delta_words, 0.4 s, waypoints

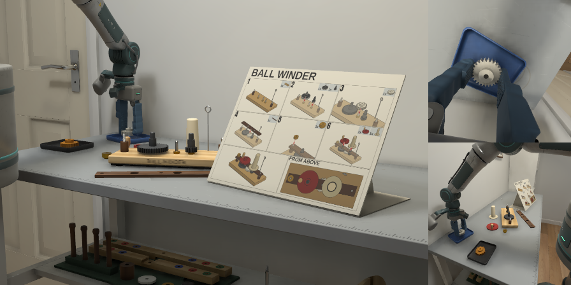R -292 335 2124, -3 100 4, -79 -5 61, 49. Base. Camera 367, 0 18 98, 100 1 0

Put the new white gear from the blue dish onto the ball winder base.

R right 84 up 41 near 98 tipaway 12 cw 17 tipright 8 close 9 B500500500
